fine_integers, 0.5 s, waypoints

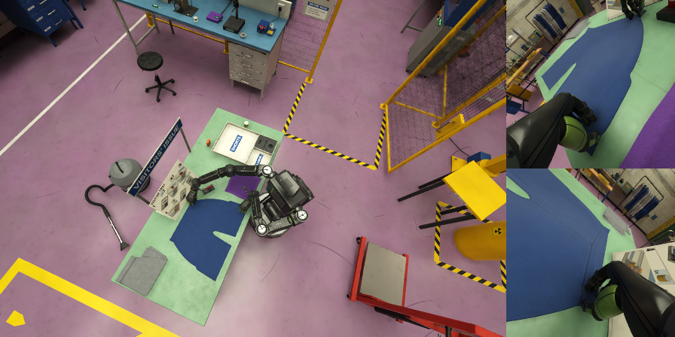R 662 -402 17, 1 0 -100, 87 49 1, 20, tips 15 30 125, 21 62 126, 4 68 125, -12 56 122, -28 60 109. L 337 -129 16, 0 -1 -100, -99 -16 0, 16, tips 15 -31 124, 21 -63 126, 4 -63 125, -12 -58 122, -28 -60 109. Base. Camera 632 232 1893, -28 -30 -91, -83 56 7
66215,-40160,1689,15826,27039,164,1998,1511,3028,12470,2120,6234,12614,413,6818,12498,-1240,5594,12200,-2774,6046,10948,33671,-12909,1646,23940,-20303,106,1629,1505,-3144,12438,2117,-6277,12589,410,-6269,12545,-1243,-5762,12183,-2782,-6010,10948,0,0,0

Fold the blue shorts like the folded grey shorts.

66108,-40341,1417,15864,27071,44,1073,1509,3847,12389,2117,6014,12528,406,6956,12581,-1243,4718,12208,-2796,4942,10958,33526,-12901,1406,23900,-20297,-25,0,1519,-3993,12454,2133,-5087,12573,414,-5296,12573,-1249,-4707,12198,-2802,-4947,10957,-13,-8,0
